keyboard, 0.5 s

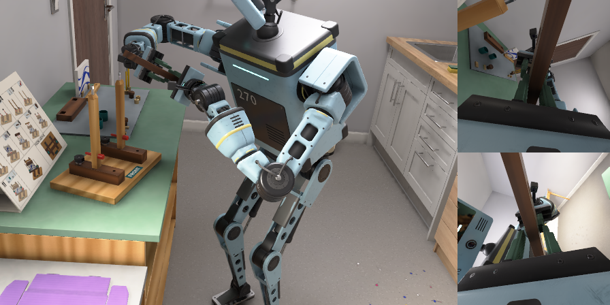R -171 457 1436, 64 1 -77, -38 87 -31, 36. L -148 458 1410, -63 -1 78, 39 -86 31, 20. Base. Camera 765, 4 45 89, 100 -8 0

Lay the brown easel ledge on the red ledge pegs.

R> a29 f13 w46 i6 j6 L> a6 r1 s4 i1 q1 l1 x18
